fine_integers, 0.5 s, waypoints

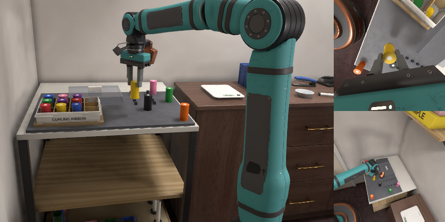R 656 125 149, 0 0 -100, 87 50 0, 34. Camera -419 592 481, 81 -47 -35, -48 -88 6
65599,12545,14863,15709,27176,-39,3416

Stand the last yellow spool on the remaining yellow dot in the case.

75809,26625,13586,15603,27246,-64,2817
